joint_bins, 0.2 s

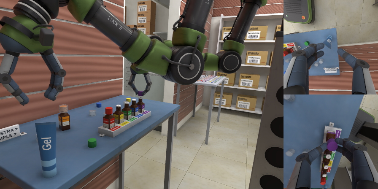R joints -44 10 99 -9 -73 -164, 448 112 909, -5 -2 -100, -88 -47 6, 17, tips 0 -16 144, 12 19 146, -12 18 146. L joints 62 8 116 -16 -92 -158, 265 628 998, 0 -7 -100, 0 100 -7, 34, tips 0 26 146, 12 -25 147, -12 -25 147. Torso joints 686. Base. Camera -155 765 1091, 66 -72 -22, -73 -68 4

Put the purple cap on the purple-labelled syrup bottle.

128 128 126 128 130 129 4 128 128 128 128 128 128 128 128 128 128 128 128 128 128 128 69 128 128 128 128 128 128 128 128 128 128 128 128 128
